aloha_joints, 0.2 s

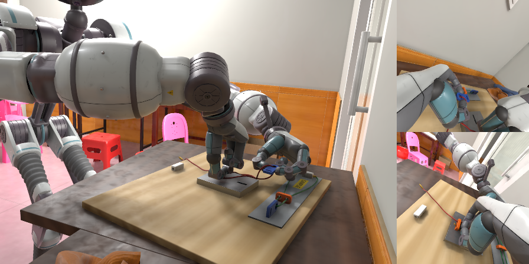R joints 118 28 -81 71 111 -70 -53, 859 -23 809, -2 -1 -100, -2 100 -1, 0, tips 23 50 134, 28 65 136, 9 54 81. L joints 101 40 -72 81 107 -19 38, 946 40 831, 3 -93 -37, -100 -3 0, 7, tips 24 -37 134, 27 -74 136, 9 -56 79. Torso joints 270. Base. Camera 1256 -577 1078, -63 74 -24, 75 66 6
[1.767, 0.703, -1.259, 1.411, 1.874, -0.326, 0.671, 0.06, 0.024, -0.037, 0.134, 0.027, -0.074, 0.136, 0.009, -0.056, 0.079, 2.068, 0.488, -1.420, 1.234, 1.936, -1.222, -0.931, 0.00, 0.023, 0.050, 0.134, 0.028, 0.065, 0.136, 0.009, 0.054, 0.081, 0.270, 0.000, 0.000, 0.000]

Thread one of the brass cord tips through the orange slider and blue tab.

[1.767, 0.703, -1.259, 1.411, 1.874, -0.326, 0.671, 0.00, 0.025, -0.044, 0.132, 0.028, -0.069, 0.133, 0.009, -0.056, 0.079, 2.067, 0.490, -1.420, 1.239, 1.936, -1.222, -0.929, 0.00, 0.025, 0.057, 0.131, 0.029, 0.057, 0.132, 0.009, 0.055, 0.079, 0.270, 0.000, 0.000, 0.000]
